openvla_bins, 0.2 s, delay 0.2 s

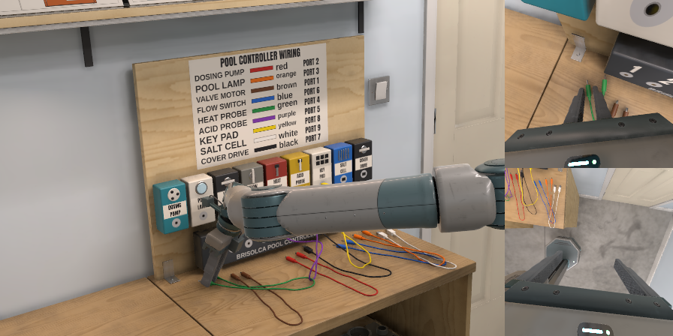R 775 -321 1710, 5 96 28, 85 -19 49, 128. L -112 289 1729, -32 83 46, 48 -28 83, 21. Base. Camera 783, -5 -96 -29

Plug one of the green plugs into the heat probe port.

128 128 128 128 128 128 255 128 128 128 128 128 128 0 128 128 128
